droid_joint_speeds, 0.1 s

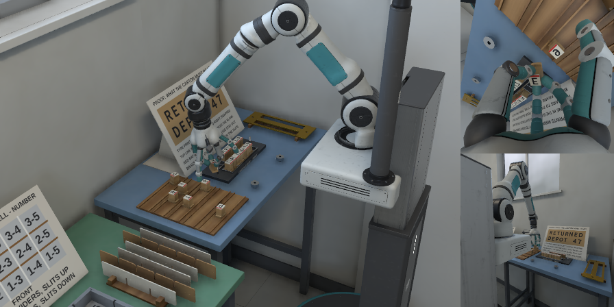R joints -16 33 107 -8 49 38, 523 110 100, -12 -15 -98, 96 -27 -8, 19, tips 0 -18 146, 89 -29 145, 9 12 146, -12 15 147, -89 -29 145. Torso joints 754. Base. Camera -392 1678 1220, 41 -76 -51, -88 -47 -1

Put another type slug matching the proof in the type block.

[0.18, -0.04, 0.06, -0.20, -0.12, -0.70, 0.97, 0.000, 0.000, 0.000, 0.000, 0.000, 0.000, 0.000, 0.000, 0.000, 0.000, 0.000, 0.000, 0.000, 0.000, 0.000, 0.000, 0.000, 0.000, 0.00]
